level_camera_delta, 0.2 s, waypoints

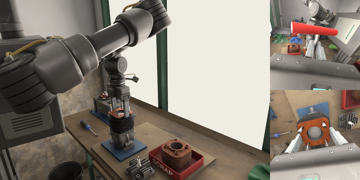R -89 367 795, 0 100 0, 61 0 -79, 86. L -153 172 1001, 25 0 -97, -97 0 -25, 9. Base. Camera 565, -2 32 95, 100 6 0

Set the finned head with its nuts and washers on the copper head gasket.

R499501500500500500514 L500500500500500500495 B500500500
